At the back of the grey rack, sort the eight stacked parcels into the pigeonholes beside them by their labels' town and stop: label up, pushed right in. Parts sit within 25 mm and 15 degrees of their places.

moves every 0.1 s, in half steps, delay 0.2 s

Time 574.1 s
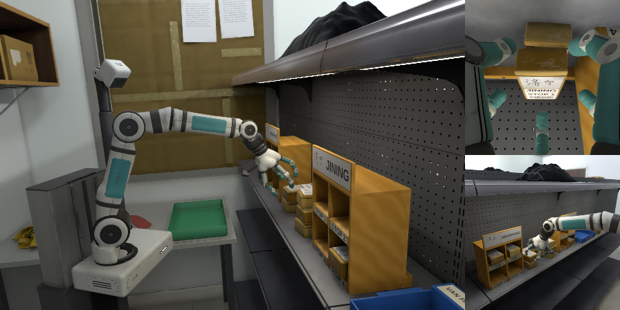C512 R540594543551586508559458569100t500442646i555482646m534546647r466547647l446482647e410528510

hold
R499500498
R500506497500498500500
R505514496t500504500i497501500m498497500r502497500l503501500
R510524497500498500500t500507500i493502500m496495500r504494500l506503500
R514530499t500510500i490503500m494492500r506492500l509504500
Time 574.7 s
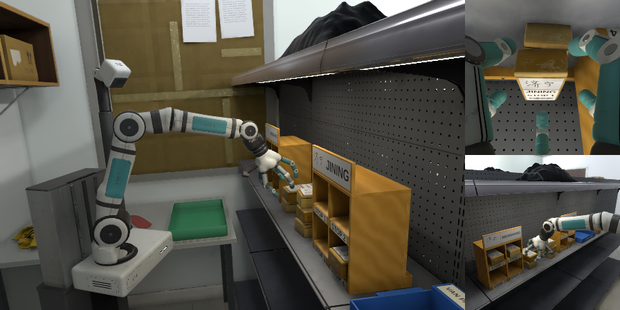C512 R541595543551586508559458569099t500443646i554482646m534546647r466546647l446482647e411528511

R517530502t500511500i489504500m493491500r507491500l511504500
R514524501t500511500i489504500m493490500r507491500l512504500
R508516501t500511500i489504500m493490500r507490500l512503500
R502508499t500511500i489504500m500500499r507490500l500500499
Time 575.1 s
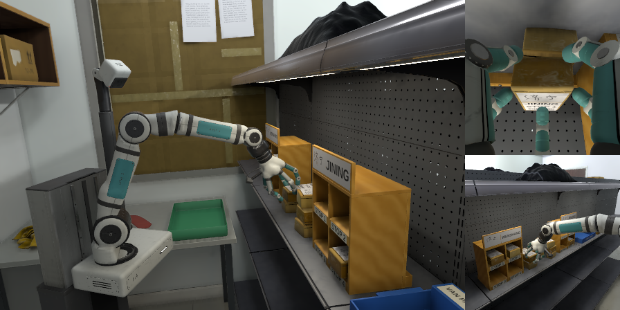C512 R545602543551586508558458570075t500456647i543486646m528537647r473537647l456486647e416530512

R499508498t500500499i499500499m496496498r501498499l505502498
R499508498t500500499i497501498m493492497r503495497l510504497
Rt500499499
hold
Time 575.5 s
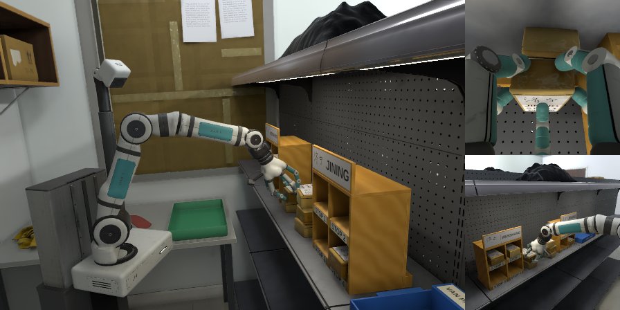C512 R546602543552585509558458570067t500462646i535489645m528536647r476533646l457485647e416530512

Rt500502499i498501499m492491497r504494498l511504497
Rt500502499i497501499m491490497r505494498l512505497
hold
Rt500503499i496501499m490489496r506492498l514506496
Rt500503499i496501499m489488496l515507496
Rt500504499i495501499m488487496r507491497l516507496
hold
Ri497501499
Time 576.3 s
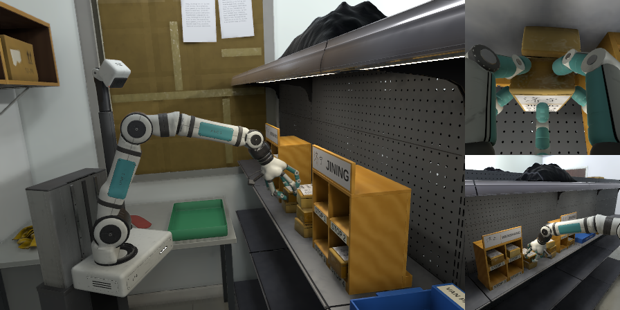C512 R546602543552585509558457570060t500468644i529490644m528534646r478530645l459484646e416530512

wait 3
Rm488488495
hold
hold
R496502498
R492494496
R483476496
